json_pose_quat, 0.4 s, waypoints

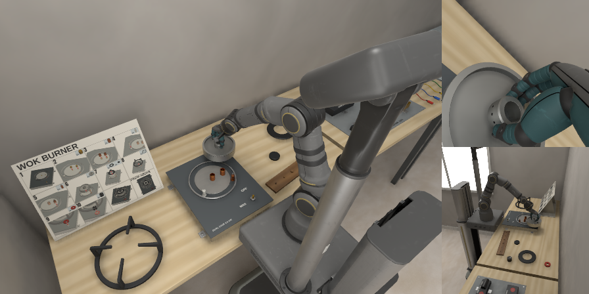R 519 40 120, -1 1 -100, 100 -7 -1, 30, tips 13 17 104, 19 60 105, 5 60 105. Base. Camera -193 494 938, 59 -39 -71, -55 -83 -1
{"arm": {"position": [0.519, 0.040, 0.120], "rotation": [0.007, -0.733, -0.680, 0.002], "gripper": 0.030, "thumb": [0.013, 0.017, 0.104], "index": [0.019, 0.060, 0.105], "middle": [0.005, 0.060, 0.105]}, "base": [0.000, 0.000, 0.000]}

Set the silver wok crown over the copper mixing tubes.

{"arm": {"position": [0.473, 0.095, 0.131], "rotation": [0.004, -0.896, -0.445, 0.001], "gripper": 0.015, "thumb": [0.015, 0.044, 0.096], "index": [0.018, 0.046, 0.101], "middle": [0.004, 0.046, 0.100]}}
